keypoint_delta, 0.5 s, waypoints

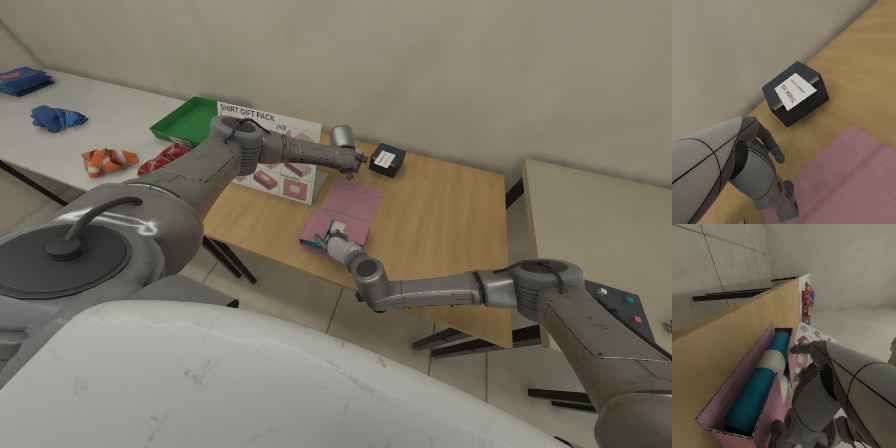R 28 650 364, 25 64 72, -93 -5 37, 67, tips 13 12 124, 29 143 117, 7 47 80, -11 43 71. L 73 663 686, -5 99 -10, -47 -11 -88, 15, tips 16 -29 122, 18 -73 123, 7 -47 81, -10 -43 71. Base. Head 21 56. Camera 705, 0 83 55, 100 0 0

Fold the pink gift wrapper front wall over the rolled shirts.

R502504502494501501503500497t500500501i500499501m500500499r500500500 L498537492503501507499499499t500500500i500501500m501500500r500500500
